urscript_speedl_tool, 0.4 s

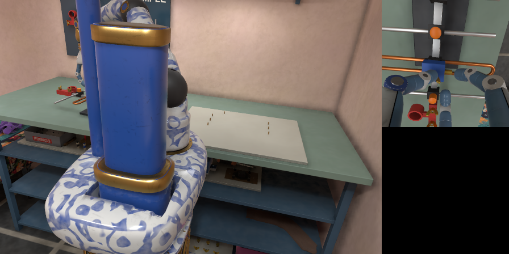R -435 359 1201, 0 100 -1, -68 -1 -74, 31, tips 0 -22 146, 21 12 147, -21 12 146. Base. Camera 500, 2 41 91, 100 -6 0

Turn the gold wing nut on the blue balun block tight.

speedl(in_tool([-0.009, -0.031, 0.007, 0.00, 0.00, -1.86]), a=5)
rq_move(195)
set_thumb([0.000, -0.007, 0.002])
set_index([0.000, 0.000, 0.000])
set_middle([0.000, 0.000, 0.000])
set_base([0.000, 0.000, 0.000])
